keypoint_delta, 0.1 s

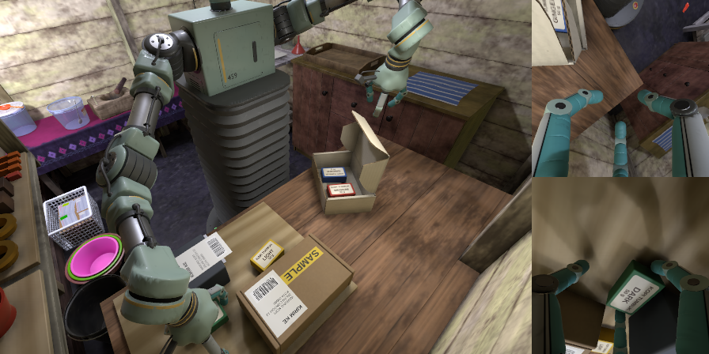R -155 583 165, 9 99 8, -60 -1 80, 98, tips 0 -58 147, 49 28 147, -49 28 147. L 337 400 739, 4 95 31, -55 -24 80, 57, tips 0 37 147, 31 -18 146, -32 -18 146. Base. Camera 1435, -4 68 73, 100 6 0

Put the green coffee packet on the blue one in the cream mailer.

R500501501497501503502501496t500502500i497498500m503499500 L500500500498499504503501497t500501499i500500500m500500501 B500500500
